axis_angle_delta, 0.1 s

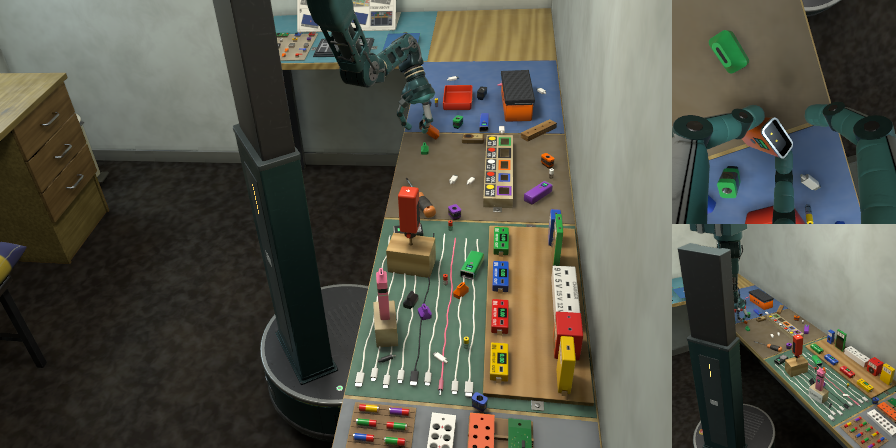R 406 162 48, 0 0 -100, -7 100 0, 45, tips 0 -30 152, 27 15 152, -27 16 152. Base. Camera -461 -1531 1148, 25 75 -61, 92 -38 -10

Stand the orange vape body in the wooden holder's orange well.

position: 0.0 0.0 1.2; rotation: -0.69 0.72 -0.03 0.1; gripper: 4.2; thumb: 0.0 0.1 0.0; index: -0.1 -0.1 0.0; middle: 0.2 -0.1 0.0
base: 0.0 0.0 0.0
